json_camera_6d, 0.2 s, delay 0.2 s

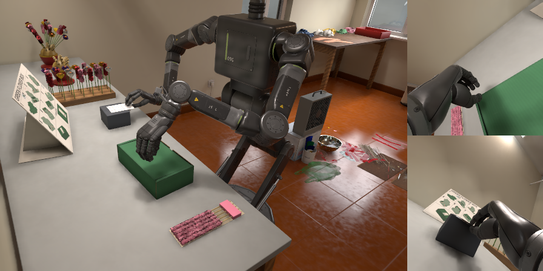R -366 -149 1430, -78 57 -26, -29 -70 -66, 0, tips 15 41 124, 21 56 126, 4 57 125, -13 55 122, -28 53 109. L -175 58 939, -7 87 49, 76 -27 59, 16, tips 15 -32 125, 21 -62 125, 4 -63 126, -12 -63 121, -27 -65 109. Base. Camera 1439, 6 -87 -50
{"right": {"position": [-0.366, -0.149, 1.430], "rotation": [0.553, 0.441, -0.707, -0.287, -0.696, -0.659], "gripper": 0.000, "thumb": [0.015, 0.041, 0.124], "index": [0.021, 0.056, 0.126], "middle": [0.004, 0.057, 0.125], "ring": [-0.013, 0.055, 0.122], "little": [-0.028, 0.053, 0.109]}, "left": {"position": [-0.175, 0.058, 0.939], "rotation": [-0.642, -0.412, 0.646, 0.763, -0.266, 0.589], "gripper": 0.016, "thumb": [0.015, -0.032, 0.125], "index": [0.021, -0.062, 0.125], "middle": [0.004, -0.063, 0.126], "ring": [-0.012, -0.063, 0.121], "little": [-0.027, -0.065, 0.109]}, "base": [0.000, 0.000, 0.000]}

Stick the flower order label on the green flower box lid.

{"right": {"position": [-0.360, -0.183, 1.414], "rotation": [0.554, 0.440, -0.706, -0.232, -0.733, -0.639], "gripper": 0.001, "thumb": [0.016, 0.046, 0.122], "index": [0.020, 0.052, 0.125], "middle": [0.004, 0.054, 0.125], "ring": [-0.012, 0.053, 0.122], "little": [-0.028, 0.051, 0.109]}, "left": {"position": [-0.176, 0.059, 0.939], "rotation": [-0.642, -0.412, 0.646, 0.763, -0.266, 0.588], "gripper": 0.016, "thumb": [0.015, -0.031, 0.125], "index": [0.021, -0.062, 0.125], "middle": [0.004, -0.062, 0.126], "ring": [-0.012, -0.063, 0.121], "little": [-0.027, -0.066, 0.109]}, "base": [0.000, 0.000, 0.000]}
